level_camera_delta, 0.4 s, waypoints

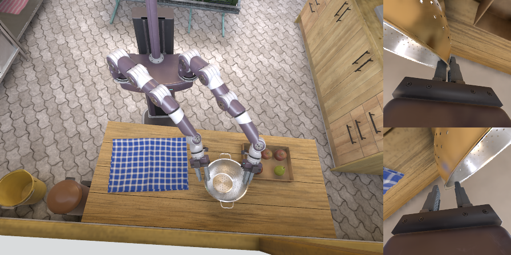R 161 1073 214, 30 52 -80, 86 -51 -1, 38. L 393 1081 204, -14 68 -72, 99 17 -3, 11. Camera 1208, 8 90 43, 100 -9 0

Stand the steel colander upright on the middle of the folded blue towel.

R513517500500500500500 L500500500500500499497
